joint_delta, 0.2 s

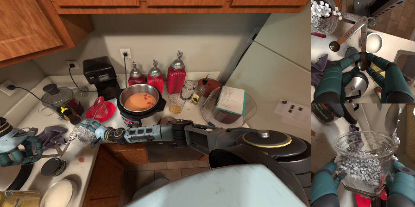R joints 40 3 -80 68 -40 -14 106, 526 202 118, 61 75 -26, 44 -5 90, 104, tips 18 -59 132, 19 61 131, -19 58 132, -19 -57 131. L joints 88 66 -92 94 -85 102 -162, 428 368 233, -30 3 -95, -94 17 30, 13, tips 19 14 131, 19 -15 131, -19 -16 131, -19 15 131. Torso joints 893. Base. Head -25 49. Camera 127 -29 679, 59 -28 -76, -42 -91 0

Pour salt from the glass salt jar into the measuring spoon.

R497503502506491498503485t500526504i500448497m500451496r500548496 L521505489520513506515487t499489496i500518492m500519492r500482492 B500500500
